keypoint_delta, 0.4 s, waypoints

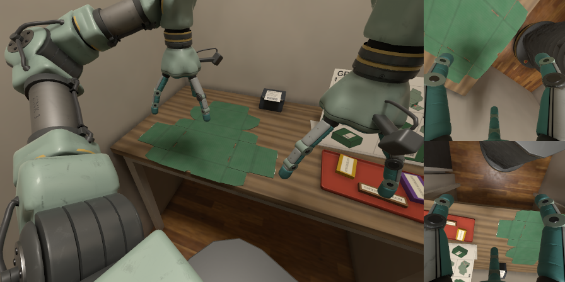R 198 224 214, 0 100 0, -72 0 70, 142, tips 0 -82 147, 71 41 147, -71 41 147. L -73 243 443, 0 100 0, 72 0 -70, 142, tips 0 82 147, 71 -41 147, -71 -41 147. Base. Head 44 40. Camera 1294, 0 64 77, 100 0 0

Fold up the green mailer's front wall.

R502501501499500500499500501 L501501501501499500501499500 B534489585
